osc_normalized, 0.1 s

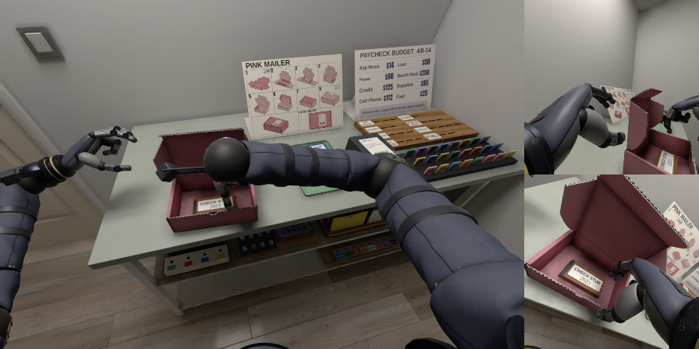R 494 1 916, 1 1 -100, 100 -3 1, 65, tips 15 7 125, 24 87 125, 6 87 125, -9 40 66, -21 39 59. L 623 238 981, -5 -93 -36, -67 30 -68, 59, tips 15 -10 125, 24 -84 126, 6 -84 125, -10 -40 66, -22 -39 60. Base. Head -12 45. Camera 130 -16 1330, 70 -14 -70, -20 -98 0

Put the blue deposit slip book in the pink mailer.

[-0.011, -0.142, 0.007, 0.000, 0.000, 0.000, -0.37, 0.000, 0.000, 0.000, 0.000, 0.000, 0.000, 0.000, 0.000, 0.000, 0.000, 0.000, 0.000, 0.000, 0.000, 0.000, 0.000, 0.000, 0.000, 0.000, 0.000, 0.000, -0.23, 0.000, 0.000, 0.000, 0.000, 0.000, 0.000, 0.000, 0.000, 0.000, 0.000, 0.000, 0.000, 0.000, 0.000, 0.000, 0.000, 0.000, 0.000, 0.000, 0.000]
